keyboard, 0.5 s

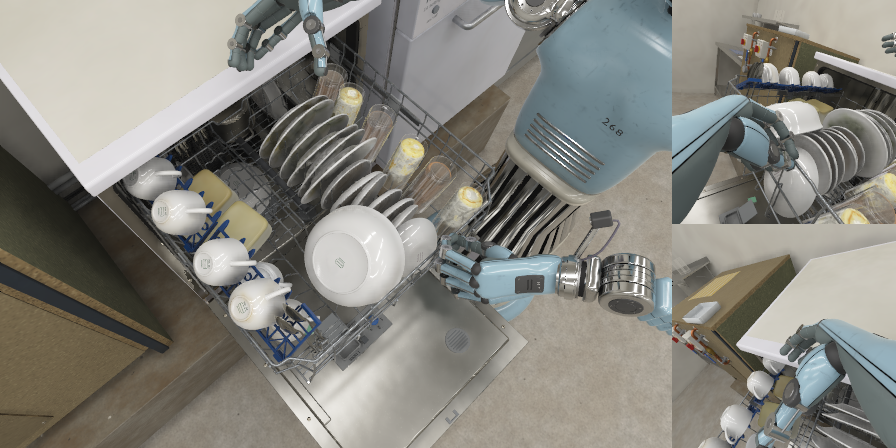R -78 495 460, -17 50 -85, -90 28 34, 108, tips 16 23 126, 25 155 127, 7 155 127, -11 156 122, -28 156 103. L 204 722 283, -26 58 77, 95 0 32, 0, tips 16 -83 125, 25 -92 127, 6 -91 126, -11 -95 122, -28 -97 106. Camera 1805, 0 92 40, 100 0 0

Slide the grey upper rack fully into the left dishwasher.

R> w2 L> a69 r1 w77 e3
